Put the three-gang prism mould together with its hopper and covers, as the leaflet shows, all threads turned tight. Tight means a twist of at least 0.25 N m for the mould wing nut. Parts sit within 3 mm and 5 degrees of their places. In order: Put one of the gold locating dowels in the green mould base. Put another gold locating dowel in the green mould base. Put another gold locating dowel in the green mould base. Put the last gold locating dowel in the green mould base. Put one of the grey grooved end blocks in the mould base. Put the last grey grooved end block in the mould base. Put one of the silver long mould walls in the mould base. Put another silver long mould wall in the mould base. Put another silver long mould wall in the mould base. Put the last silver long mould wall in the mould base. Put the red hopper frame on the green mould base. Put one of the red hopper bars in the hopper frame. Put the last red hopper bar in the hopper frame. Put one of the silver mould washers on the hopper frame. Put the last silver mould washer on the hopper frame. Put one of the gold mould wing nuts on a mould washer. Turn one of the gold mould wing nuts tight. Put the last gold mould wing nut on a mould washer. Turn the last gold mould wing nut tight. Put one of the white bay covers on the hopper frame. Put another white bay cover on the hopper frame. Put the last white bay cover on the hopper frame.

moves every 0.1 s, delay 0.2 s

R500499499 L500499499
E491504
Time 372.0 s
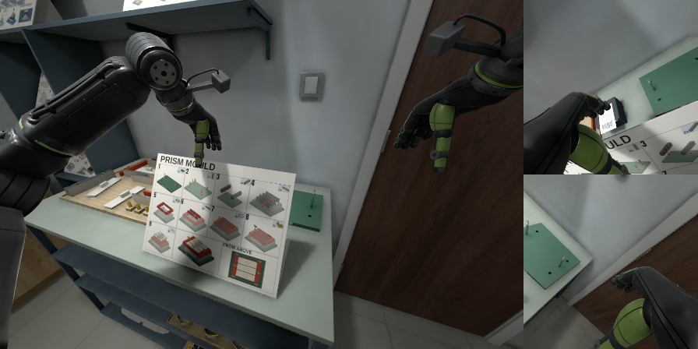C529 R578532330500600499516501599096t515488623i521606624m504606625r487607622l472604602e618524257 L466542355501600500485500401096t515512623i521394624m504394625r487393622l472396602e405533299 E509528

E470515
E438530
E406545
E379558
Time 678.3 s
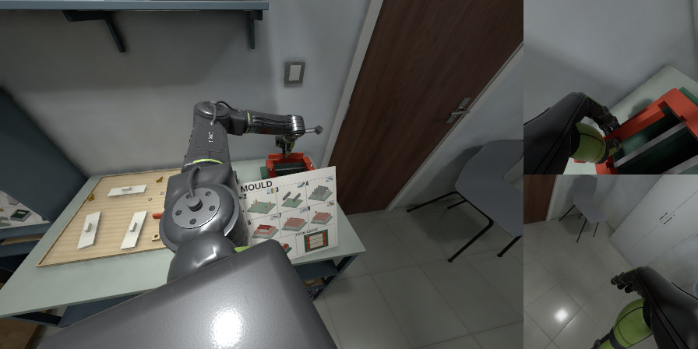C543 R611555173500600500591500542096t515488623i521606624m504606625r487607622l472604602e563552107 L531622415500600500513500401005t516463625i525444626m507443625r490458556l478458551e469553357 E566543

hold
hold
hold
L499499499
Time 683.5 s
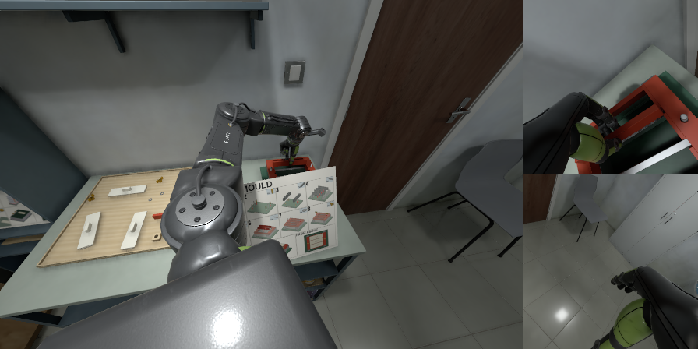C543 R611555173500600500591500542096t515488623i521606624m504606625r487607622l472604602e562552107 L536632413500598479516479404005t515464625i524444626m506443625r490457556l478458551e479555358 E566543

L500502501501503498500
L500501500504502499500
L499501498508501500500
L499502497512500501500
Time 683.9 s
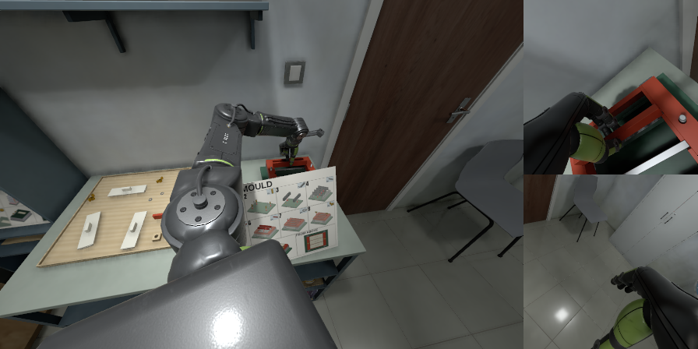C543 R612555173500600500591500542096t515488623i521606624m504606625r487607622l472604602e562552107 L536633414502598482513481403005t515464625i524444626m506444625r490457556l478458551e478555358 E566543

L499502496514500500500
L499501497510500499500
hold
L499498499
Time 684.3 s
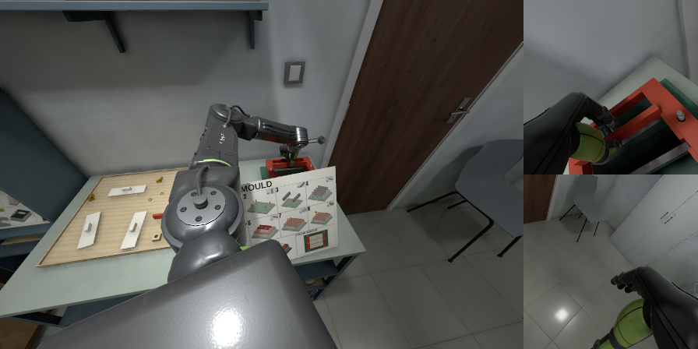C543 R612555173500600500591500542096t515488623i521606624m504606625r487607622l472604602e562552107 L536634413502600499513499401005t515464625i524444626m506444625r490457556l478458551e474556358 E566543

hold
L499499499t500484494i498509496m500505498
L499503499502500501500
L499508498503500501500
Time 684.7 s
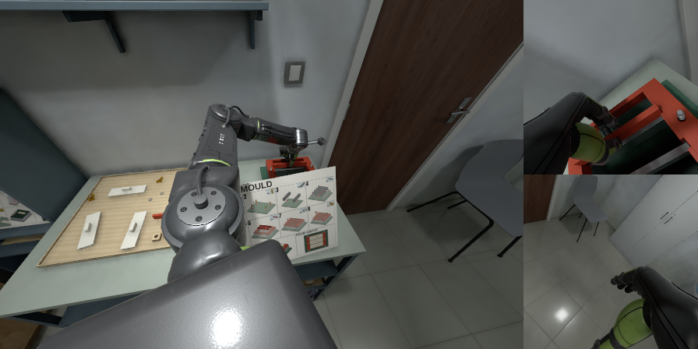C543 R612555173500600500591500542096t515488623i521606624m504606625r487607622l472604602e562552107 L536634413502600499513499401005t515464625i524444626m506444625r490457556l478458551e474556358 E566543

L500509498502500500500
L500507499
hold
L499500499
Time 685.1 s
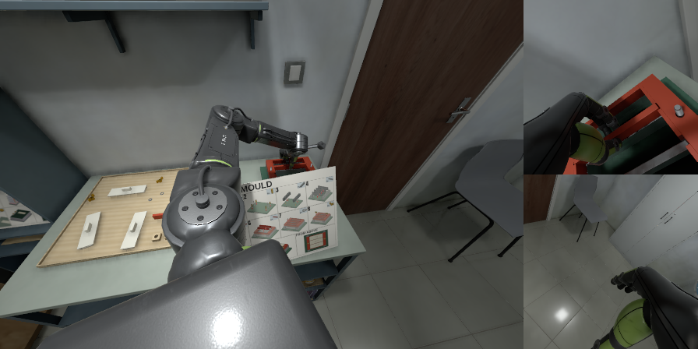C543 R612555173500600500591500542096t515488623i521606624m504606625r487607622l472604602e562552107 L536638412501600502513501401005t515464625i524444626m506444625r490457556l478458551e475557358 E566543

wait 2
Lt500492498i499504499m500502499
Lt501500500i500500501m500501500
Lt500502500i500498500m500498500
Lt500504500i500496499m500496500
Lt500508500i500489500m500491500r500501502l500501501
Li500491499r500500504l501503503
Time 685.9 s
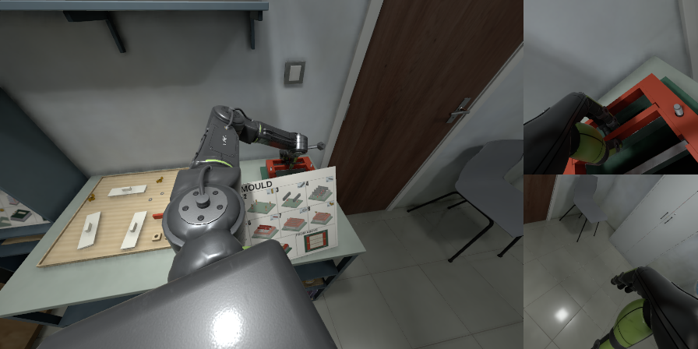C543 R612555173500600500591500542096t515488623i521606624m504606625r487607622l472604602e562552107 L536638412501600502513501401010t515466625i524441626m506441625r490457556l478458551e475557358 E566543

Lt500504499i500496499m500496500r500501504l500501504
Ll500501503
Lr500503504l501501505
Lr500502504
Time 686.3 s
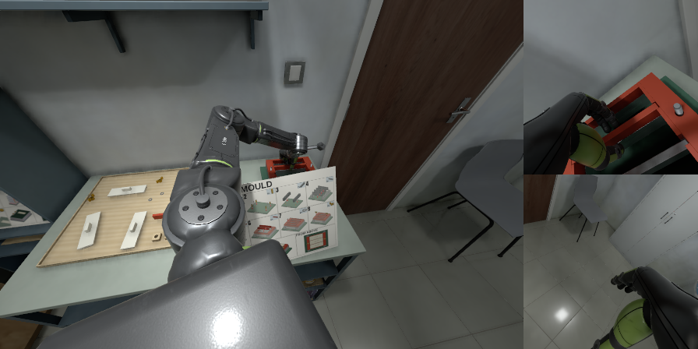C543 R612555173500600500591500542096t515488623i521606624m504606625r487607622l472604602e562552107 L536638412501600502513501401024t515473624i524434625m506434625r490458560l478460554e475557358 E566543

L499496500r500501504l501500504
L499491500
L499485499r500500502
L499480499
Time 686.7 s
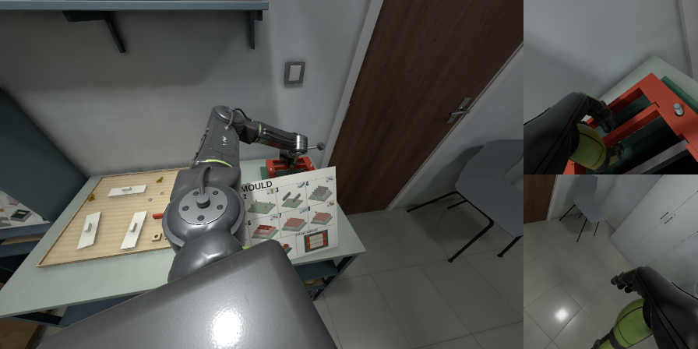C543 R612555173500600500591500542096t515488623i521606624m504606625r487607622l472604602e562552107 L536637413501600502513501401024t515472624i524434625m506434625r490460565l479461559e475556358 E566543

L499477499
L500477499
L499482499
hold
